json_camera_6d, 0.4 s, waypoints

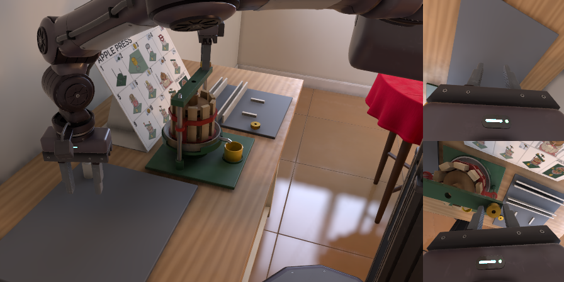R -17 -219 1104, -5 84 55, -8 -55 83, 40. L -242 86 759, -5 84 55, -100 -3 -4, 42. Base. Camera 663, 5 -84 -55
{"right": {"position": [-0.017, -0.219, 1.104], "rotation": [-0.995, 0.001, -0.099, -0.084, -0.549, 0.831], "gripper": 0.040}, "left": {"position": [-0.242, 0.086, 0.759], "rotation": [0.020, 0.547, -0.837, -0.999, -0.028, -0.042], "gripper": 0.042}, "base": [0.000, 0.000, 0.000]}

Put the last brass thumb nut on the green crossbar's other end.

{"right": {"position": [-0.016, -0.224, 1.101], "rotation": [-0.996, -0.002, -0.091, -0.075, -0.550, 0.832], "gripper": 0.042}, "left": {"position": [-0.242, 0.086, 0.759], "rotation": [0.020, 0.546, -0.837, -0.999, -0.028, -0.042], "gripper": 0.042}, "base": [0.000, 0.000, 0.000]}
